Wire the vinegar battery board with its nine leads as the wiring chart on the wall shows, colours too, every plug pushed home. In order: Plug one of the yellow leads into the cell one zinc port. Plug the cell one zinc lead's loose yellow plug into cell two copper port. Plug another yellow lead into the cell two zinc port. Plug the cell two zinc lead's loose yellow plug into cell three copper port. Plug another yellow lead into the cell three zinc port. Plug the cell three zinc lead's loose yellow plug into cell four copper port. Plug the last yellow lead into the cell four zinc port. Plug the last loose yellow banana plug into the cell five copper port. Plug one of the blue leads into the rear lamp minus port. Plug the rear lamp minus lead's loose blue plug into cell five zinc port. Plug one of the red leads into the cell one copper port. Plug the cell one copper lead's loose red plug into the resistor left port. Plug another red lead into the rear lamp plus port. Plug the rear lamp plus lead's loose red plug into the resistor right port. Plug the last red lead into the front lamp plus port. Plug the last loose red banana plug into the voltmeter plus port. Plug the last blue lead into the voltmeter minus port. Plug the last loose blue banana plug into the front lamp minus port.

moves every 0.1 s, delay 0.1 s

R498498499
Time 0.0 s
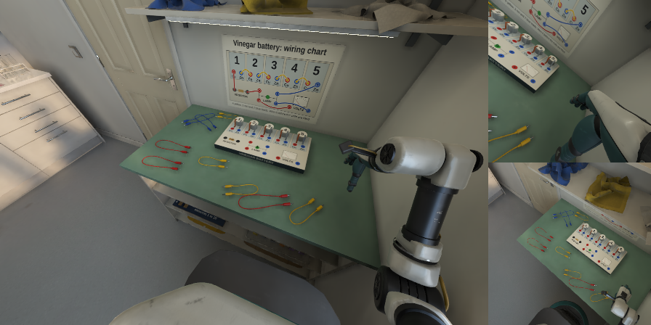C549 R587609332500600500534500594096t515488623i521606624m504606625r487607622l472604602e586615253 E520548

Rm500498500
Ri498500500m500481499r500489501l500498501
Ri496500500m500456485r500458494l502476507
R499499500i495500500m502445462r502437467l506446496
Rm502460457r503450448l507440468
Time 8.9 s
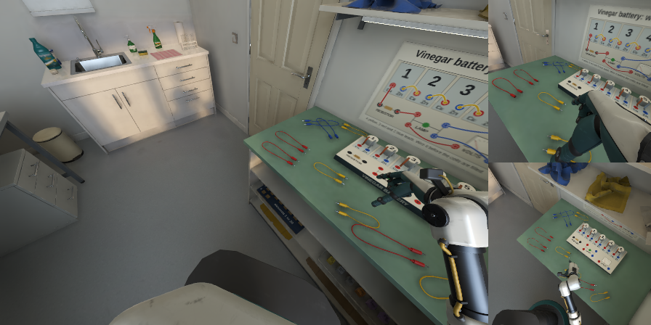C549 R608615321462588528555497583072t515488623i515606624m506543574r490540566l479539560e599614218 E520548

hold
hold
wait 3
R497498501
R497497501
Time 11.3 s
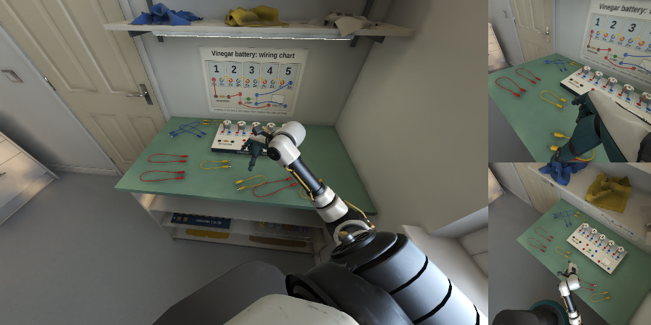C546 R503616369453587487474500597072t515488623i515606624m506543574r490540566l479539560e574616296 E472545

hold
R500505499t500504501i500496501
R500512499t500512501i500489501
R501525500t500512501i500487501
R502536501t500511499i500487495
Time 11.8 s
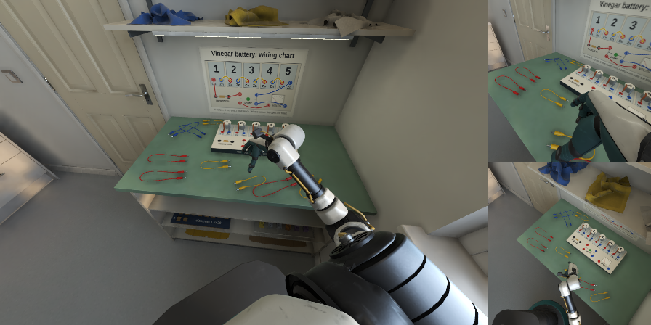C546 R503619369453587487474500596059t515496624i515597625m506543574r490540566l479539560e574616294 E472545

R503546500t500510493i500487487
R504550500t500512486i501488483
R503549500t501511484i501490488
R502542500t501511489i501490495
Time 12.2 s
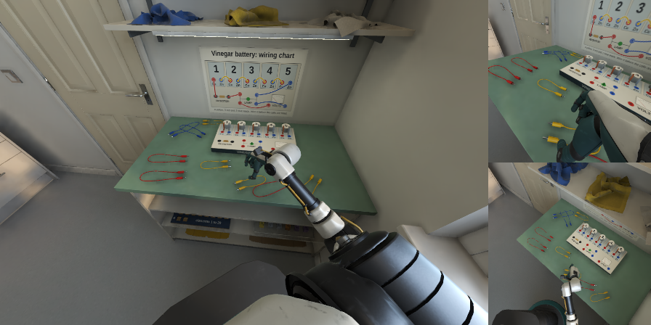C546 R505639369453587487474500596034t516512614i516579610m506543574r490540566l479539560e573622286 E472545

R501530500t501512494i501490499
R500518500t501510498i501495500
R499508499t501508499i501495500
Rt500501499i501495498m500500499r500500499l500500499
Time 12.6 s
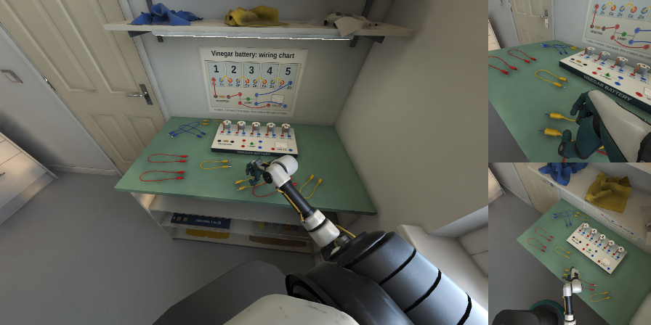C546 R505651370453587487474500597017t517525606i517569608m506543574r490540566l479539560e569626281 E472545

Rt500497500i500497500m500501500r499500500l501500500
R499497500500499500500t500500501m500500501r500500501
Rt500503501m500500501r500500501
Rt500502499i500498499
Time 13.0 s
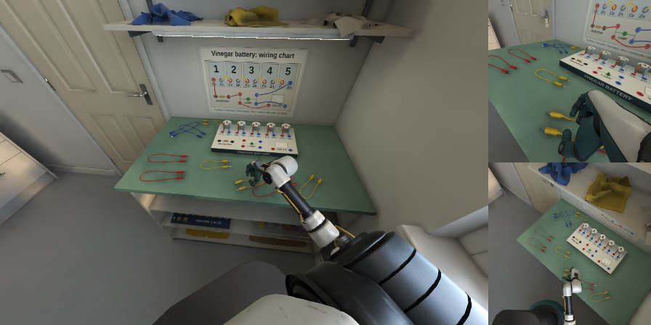C546 R505652370453587487473500596014t517525607i518566608m506543574r490540566l479539560e569626281 E472545

R499499499t501510496i502490496m500500497r500500497l500500498
R497500497500499500500t500501500i500501500m500501500r500500499l499500500
R493502495500497500500m500500501l500500501
R487506492500492500500r500500501l500500501
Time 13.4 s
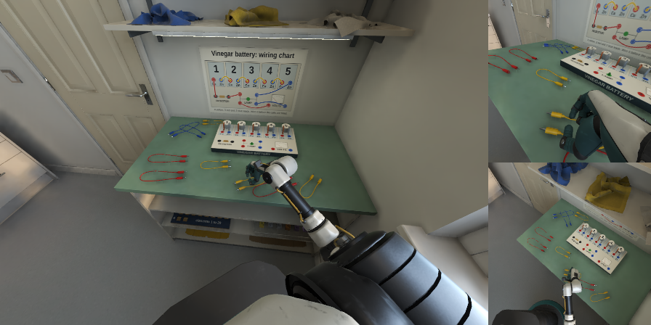C546 R505652369453587486472500596007t518531605i518562606m506544573r490540565l478539559e569626281 E472545

R483510489500488500500
R484515489500491500500
R487517491500495500500
R493516495
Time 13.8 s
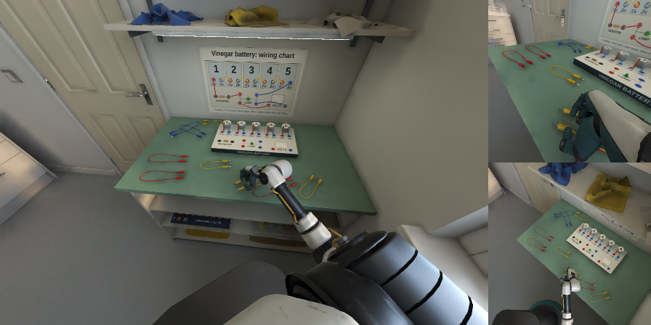C546 R499657365455587480460500592012t517528606i518566607m506543575r490540566l478539560e564628280 E472545

R498513497
R501509495
R502505492
R503503492
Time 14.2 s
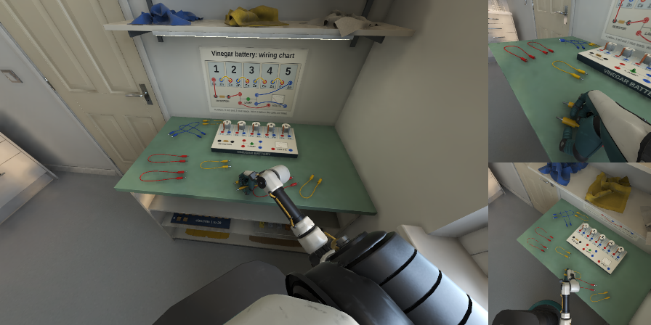C546 R498663363456587480459500591012t517528606i518566607m506543575r490540566l478539560e561630277 E472545

R503503493
R501504495
R500504498
R499502499
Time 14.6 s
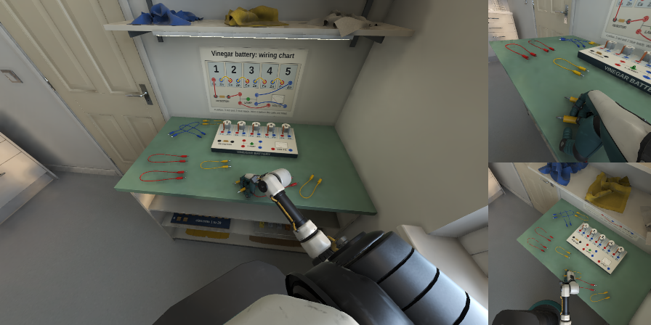C546 R499665361456587480459500591012t517528606i518566607m506543575r490540566l478539560e563630275 E472545

R499501500
hold
hold
hold
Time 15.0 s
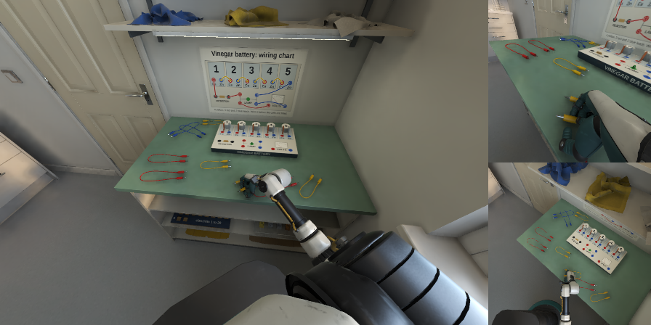C546 R499665361456587480459500591012t518528606i518566607m506543574r490540566l478539560e563630275 E472545

Rt499505500i500495500
Rt500505500
hold
Ri501495500
hold
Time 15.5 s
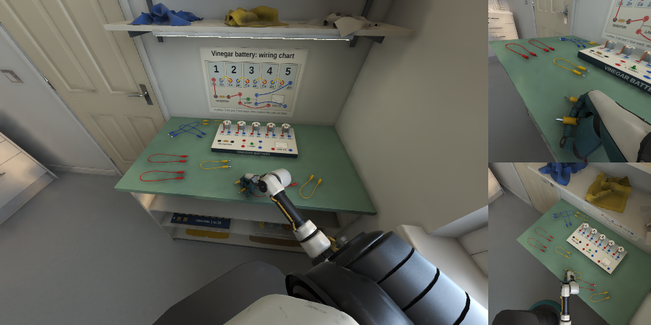C546 R499665361456587480459500591005t518532606i518562607m506543574r490540566l478539560e563630275 E472545

Rt499501500i500496500
Rt500499500i500499500
Rt500503498i501496498m500500498r500501498l501500498
Rt501507496i502493496m500500497r500500497
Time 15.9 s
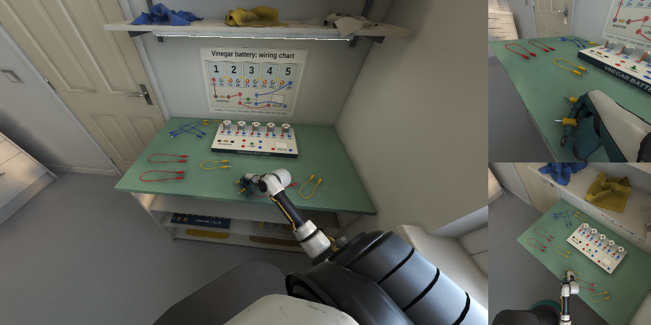C546 R499665361456587480459500591003t518533606i518559608m506543574r490540566l478539560e563630275 E472545

Rt500508496i501492496m500500497r500500497l501500497
Rt500509496i501491496m500500497r500500497
Rt500508497i501493497m500500497r500500497l501500497
Ri501492497m500500497r500500497
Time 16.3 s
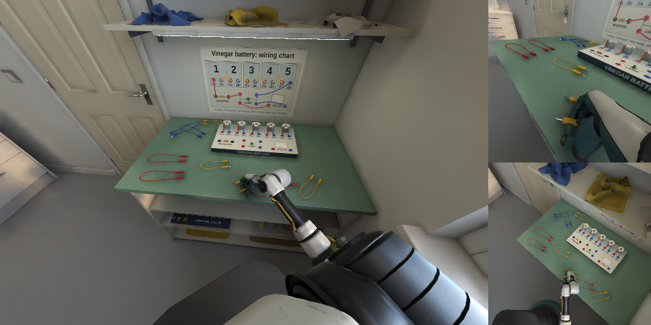C546 R499665361456587480459500591001t518534605i519557606m506543571r490540562l479539557e563630275 E472545

Rm500500497r500500497l500500498
Rm500500497r500501497l500500498
Rt501510495i502490495m500500497l500500498
R499499499t501513493i502488493m500500497l500501498
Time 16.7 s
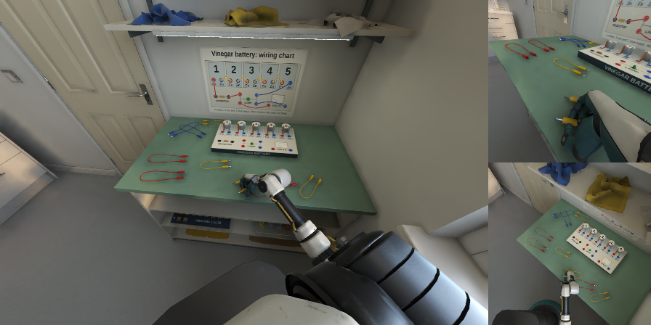C546 R499665361456587480459500591001t518535605i519557607m506543567r490540559l479539554e563630275 E472545

R499496499m500501498r499501499
R499490499t501513494i500488494m500501498r499501499
R498481501501499500500t501508497i494494498r500501499l500501499
R493464503506495500500t502506498i493496499m500501499r500501499
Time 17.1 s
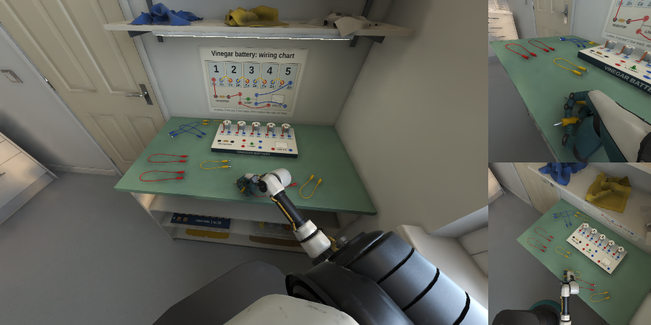C546 R499664361456587480459500591000t516535605i527555606m506544564r490541557l479540552e563630275 E472545

R487448505512491500500i494495497r500501499l500501499
R483440506519485500500i499493496r500501499
R481439507524481500500
R481441506528480499500
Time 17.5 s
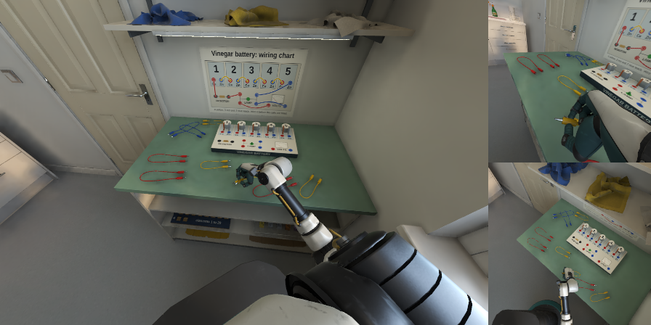C546 R495645363458590489448486584002t517535606i518557608m506545563r490542556l478541551e564628280 E472545

R482444506531480499500t501508496i502491495
R483447505532480499500t501510495i502490494
R484450504532481498500t501512494i502489493
R484451504533482498500t501513493i501488492
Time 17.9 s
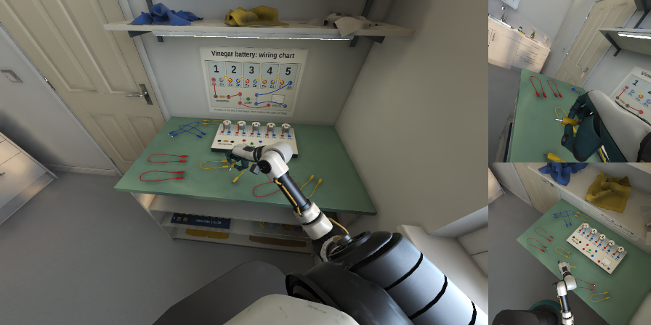C546 R488622367459590516427457553002t517535606i520557608m506545563r490543556l478542551e564625287 E472545

R483450505534483497500t501514492i501487492
R483447506534485497500t502515492
R482446506533486497500i499486492
R482446506529488498500t503513493i503487493
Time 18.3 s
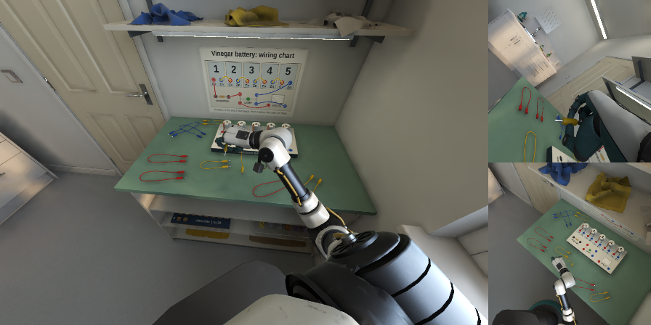C546 R481601371455576546417445509001t516535605i519557607m506545563r490543556l478542551e561622295 E472545

R484451506523492499500t502515492i503485491
R488464504515495499500
R492477502508497499500t502513493i503487492
R496488500504499500500t501508496i501491495
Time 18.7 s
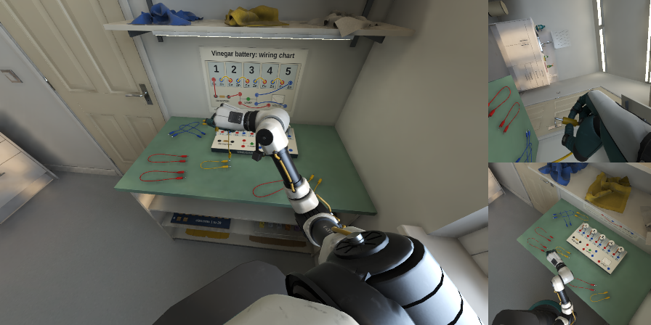C546 R475581374449558563416449479001t517535606i519557608m506545563r490543556l478542551e553618304 E472545

Rt501506497i501493496
hold
hold
Rt500507497
